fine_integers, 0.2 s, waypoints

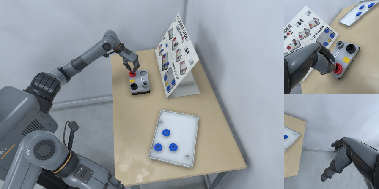R 505 -3 309, 0 0 -100, 100 0 0, 96, tips 17 -13 122, 29 106 123, 6 107 125, -18 107 121. L 223 634 87, 1 0 -100, -99 -17 -1, 7, tips 16 -34 123, 25 -59 124, 6 -57 124, -13 -41 61. Base. Camera 725 -72 915, -34 53 -78, 89 45 -9
50451,-288,30927,-22217,-22197,-6,9600,1685,-1271,12193,2906,10597,12349,560,10700,12461,-1797,10680,12108,22319,63398,8721,-23944,20249,-129,717,1577,-3437,12320,2464,-5949,12423,560,-5659,12436,-1333,-4143,6103,0,0,0

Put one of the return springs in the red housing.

50496,-303,30906,-22219,-22197,-8,9600,1682,-1267,12195,2905,10593,12350,560,10697,12462,-1797,10676,12109,21572,63768,8560,-23975,20263,-71,0,1655,-3791,12236,2460,-5838,12402,560,-5517,12408,-1320,-4098,6137,13,10,-2
